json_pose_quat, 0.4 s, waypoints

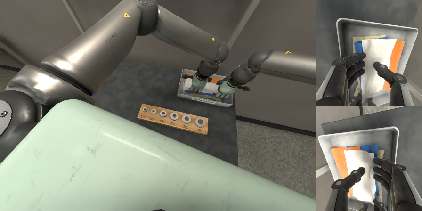R 609 -162 65, 25 4 -97, -96 -15 -25, 18, tips 0 -19 145, 23 17 147, 0 17 147, -23 17 147. L 592 -17 66, 26 5 -96, 95 14 27, 19, tips 0 19 145, 23 -17 147, 0 -17 147, -23 -17 147. Base. Camera 114 23 659, 41 18 -90, 39 -92 0
{"right": {"position": [0.609, -0.162, 0.065], "rotation": [0.098, -0.755, 0.644, -0.082], "gripper": 0.018, "thumb": [0.000, -0.019, 0.145], "index": [0.023, 0.017, 0.147], "middle": [0.000, 0.017, 0.147], "ring": [-0.023, 0.017, 0.147]}, "left": {"position": [0.592, -0.017, 0.066], "rotation": [0.085, 0.646, 0.752, 0.104], "gripper": 0.019, "thumb": [0.000, 0.019, 0.145], "index": [0.023, -0.017, 0.147], "middle": [0.000, -0.017, 0.147], "ring": [-0.023, -0.017, 0.147]}, "base": [0.000, 0.000, 0.000]}

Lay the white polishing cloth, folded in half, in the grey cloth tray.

{"right": {"position": [0.610, -0.165, 0.110], "rotation": [0.070, -0.758, 0.647, -0.056], "ring": [-0.023, 0.018, 0.147]}, "left": {"position": [0.592, -0.014, 0.111], "rotation": [0.062, 0.649, 0.755, 0.074], "gripper": 0.018, "index": [0.023, -0.017, 0.146]}}
